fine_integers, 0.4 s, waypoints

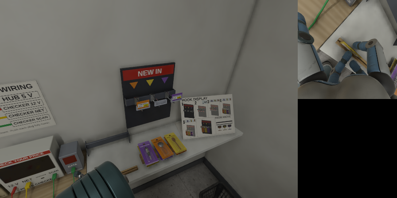R 383 415 30, 50 23 -84, 41 -91 0, 128, tips 0 -126 136, 34 0 157, 0 21 125, 6 0 145. Base. Camera 30 165 728, 87 1 -50, 1 -100 0
38338,41476,3044,-28354,-6004,-8477,12812,0,-12627,13571,3437,0,15742,0,2085,12454,568,0,14461,0,0,0

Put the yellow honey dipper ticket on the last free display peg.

38518,41538,2975,-28332,-6010,-8484,12756,0,-12569,13522,3042,0,15790,0,2078,12462,568,0,14454,23,-2,-1
